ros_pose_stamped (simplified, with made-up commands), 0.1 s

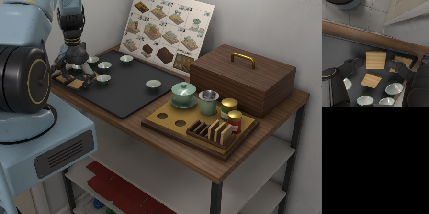R 507 533 21, -2 7 -100, -27 96 7, 58, tips 0 -42 165, 30 125 157, 0 39 167, -30 125 157. Base. Camera -198 -745 838, 56 62 -56, 73 -68 -3
pose: {position: {x: 0.5066, y: 0.5328, z: 0.0210}, orientation: {x: 0.134, y: -0.990, z: -0.037, w: 0.003}}
gripper: {position: 0.0578}
thumb: {thumb_x: 0.0000, thumb_y: -0.0416, thumb_z: 0.1651}
index: {index_x: 0.0303, index_y: 0.1250, index_z: 0.1567}
middle: {middle_x: 0.0000, middle_y: 0.0395, middle_z: 0.1674}
ring: {ring_x: -0.0303, ring_y: 0.1250, ring_z: 0.1567}
base: {forward: 0.0000, left: 0.0000, turn_left: 0.000}

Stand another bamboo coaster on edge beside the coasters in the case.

pose: {position: {x: 0.5061, y: 0.5323, z: 0.0157}, orientation: {x: 0.134, y: -0.990, z: -0.039, w: 0.003}}
gripper: {position: 0.0499}
thumb: {thumb_x: 0.0000, thumb_y: -0.0366, thumb_z: 0.1581}
index: {index_x: 0.0303, index_y: 0.1250, index_z: 0.1568}
middle: {middle_x: 0.0000, middle_y: 0.0345, middle_z: 0.1604}
ring: {ring_x: -0.0303, ring_y: 0.1255, ring_z: 0.1559}
